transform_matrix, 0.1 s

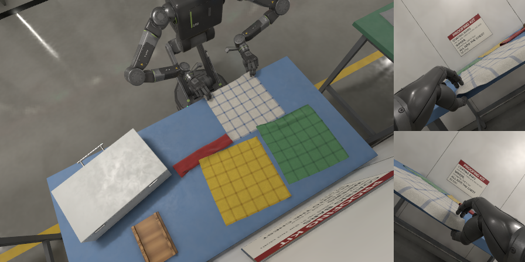R 398 -156 848, 70 12 -71, 70 7 71, 41, tips 15 19 124, 24 75 125, 6 75 125, -10 40 66, -21 39 59. L 395 158 852, 70 -13 -71, -70 7 -71, 29, tips 15 -25 125, 24 -69 126, 6 -69 125, -10 -40 66, -22 -39 60. Base. Camera 1019 -484 2019, -36 13 -92, 48 87 -6
right matrix: -0.134 0.704 0.697 0.398 0.991 0.073 0.116 -0.156 0.031 0.706 -0.707 0.848; gripper: 0.041; thumb: 0.015 0.019 0.124; index: 0.024 0.075 0.125; middle: 0.006 0.075 0.125; ring: -0.010 0.040 0.066; little: -0.021 0.039 0.059
left matrix: -0.140 -0.705 0.695 0.395 -0.989 0.073 -0.125 0.158 0.037 -0.705 -0.708 0.852; gripper: 0.029; thumb: 0.015 -0.025 0.125; index: 0.024 -0.069 0.126; middle: 0.006 -0.069 0.125; ring: -0.010 -0.040 0.066; little: -0.022 -0.039 0.060
base: 0.000 0.000 0.000

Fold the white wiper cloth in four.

right matrix: -0.133 0.703 0.698 0.397 0.991 0.073 0.116 -0.156 0.030 0.707 -0.706 0.852; gripper: 0.031; thumb: 0.015 0.023 0.124; index: 0.024 0.067 0.125; middle: 0.006 0.070 0.125
left matrix: -0.141 -0.705 0.695 0.395 -0.989 0.074 -0.125 0.158 0.037 -0.705 -0.708 0.854; gripper: 0.019; thumb: 0.015 -0.032 0.123; index: 0.023 -0.067 0.125; middle: 0.006 -0.067 0.125; little: -0.021 -0.039 0.059
